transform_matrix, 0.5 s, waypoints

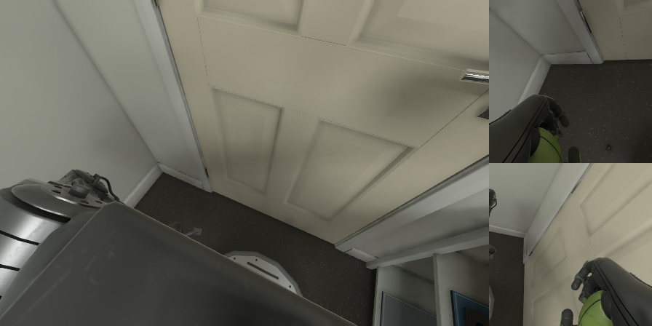R 297 -131 1080, 1 0 -100, 57 82 0, 18, tips 17 24 106, 17 70 108, 7 44 74, -10 40 66, -21 39 59. L 156 352 307, -12 -14 -98, -65 -73 18, 19, tips 17 -23 106, 17 -70 108, 6 -44 75, -10 -40 66, -22 -39 60. Base. Head 25 56. Camera 84 31 1185, 51 24 -83, 42 -91 0
right matrix: -0.819 0.574 0.006 0.297 0.574 0.819 0.001 -0.131 -0.004 0.004 -1.000 1.080; gripper: 0.018; thumb: 0.017 0.024 0.106; index: 0.017 0.070 0.108; middle: 0.007 0.044 0.074; ring: -0.010 0.040 0.066; little: -0.021 0.039 0.059
left matrix: 0.746 -0.655 -0.119 0.156 -0.665 -0.734 -0.136 0.352 0.002 0.181 -0.983 0.307; gripper: 0.019; thumb: 0.017 -0.023 0.106; index: 0.017 -0.070 0.108; middle: 0.006 -0.044 0.075; ring: -0.010 -0.040 0.066; little: -0.022 -0.039 0.060
base: 0.000 0.000 0.000
head: 0.437 0.977

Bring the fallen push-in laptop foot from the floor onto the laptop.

right matrix: -0.819 0.573 0.004 0.297 0.573 0.819 0.001 -0.131 -0.003 0.003 -1.000 1.080; ring: -0.010 0.040 0.065
left matrix: 0.764 -0.634 -0.120 0.147 -0.646 -0.750 -0.143 0.354 0.000 0.187 -0.982 0.287; thumb: 0.017 -0.023 0.107; ring: -0.010 -0.040 0.067; little: -0.022 -0.039 0.059
